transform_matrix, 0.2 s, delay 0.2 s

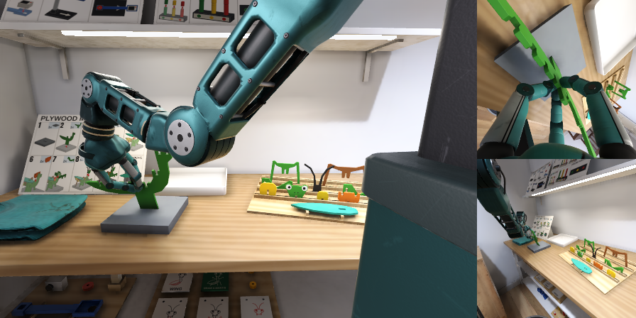R 460 337 862, 32 -37 -87, 21 -87 45, 1, tips 0 -5 151, 12 7 152, -6 4 152. Base. Camera -142 180 1073, 95 -18 -24, -19 -98 0
matrix: 0.923 0.210 0.321 0.460 0.327 -0.869 -0.372 0.337 0.201 0.449 -0.871 0.862; gripper: 0.001; thumb: 0.000 -0.005 0.151; index: 0.012 0.007 0.152; middle: -0.006 0.004 0.152
base: 0.000 0.000 0.000

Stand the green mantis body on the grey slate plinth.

matrix: 0.939 0.254 0.231 0.467 0.324 -0.879 -0.350 0.336 0.114 0.404 -0.908 0.865; gripper: 0.007; thumb: 0.000 0.010 0.142; index: -0.009 -0.006 0.137; middle: 0.014 -0.008 0.137
